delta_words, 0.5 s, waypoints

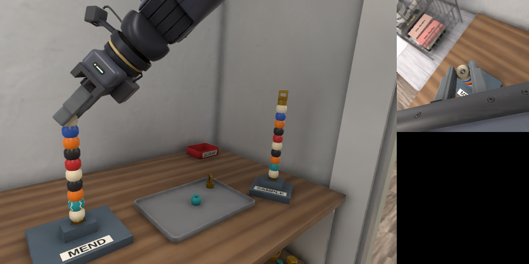R -204 79 398, -71 70 3, 4 0 100, 24. Base. Camera 314, 1 24 97, 100 -4 0

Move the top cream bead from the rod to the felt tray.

R right 1 up 33 away 1 ccw 1 close 8 B500500500
